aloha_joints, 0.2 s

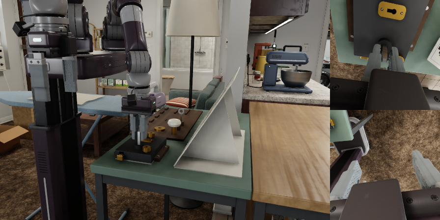R joints 66 12 21 117 1 31 -67, 189 -478 248, 1 1 -100, 0 -100 -1, 94. L joints -61 72 -5 78 0 35 145, 301 -245 73, 0 0 -100, 100 -10 0, 18. Torso joints 872. Base. Camera 532 -983 352, -19 95 -25, 98 20 1
[-1.062, 1.253, -0.086, 1.361, -0.003, 0.615, 2.535, 0.19, 1.156, 0.210, 0.362, 2.040, 0.020, 0.535, -1.175, 1.00, 0.872, 0.000, 0.000, 0.000]

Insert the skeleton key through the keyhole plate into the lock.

[-1.064, 1.244, -0.084, 1.370, -0.002, 0.614, 2.538, 0.19, 1.156, 0.210, 0.362, 2.040, 0.021, 0.534, -1.175, 1.00, 0.872, 0.000, 0.000, 0.000]
